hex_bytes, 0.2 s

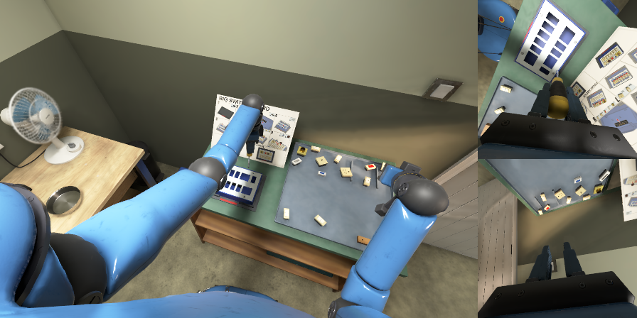R 459 535 350, 38 62 69, -87 0 49, 26. L 48 701 585, 0 100 0, -7 0 100, 30. Base. Camera 945, 0 80 60, 100 0 0

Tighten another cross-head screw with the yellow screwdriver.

800800800800800800B8E8A28587FD8048022CDFF3800800800
